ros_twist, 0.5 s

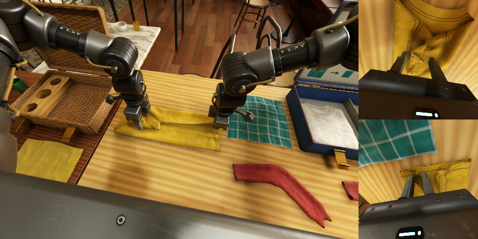R 491 -79 27, 18 -1 -98, -98 3 -18, 21. L 448 224 33, 0 0 -100, 100 -2 0, 57. Base. Head 10 55. Camera 121 13 554, 56 10 -82, 17 -98 0

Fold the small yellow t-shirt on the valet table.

right_twist: {linear: {x: -0.015, y: 0.001, z: 0.001}, angular: {x: 0.02, y: 0.26, z: 0.00}}
right_gripper: {position: 0.024}
left_twist: {linear: {x: -0.031, y: 0.001, z: -0.002}, angular: {x: 0.00, y: 0.01, z: 0.00}}
left_gripper: {position: 0.057}
cmd_vel: {linear: {x: 0.000, y: 0.000}, angular: {z: 0.000}}
head: {pan: 0.00, tilt: 0.00}
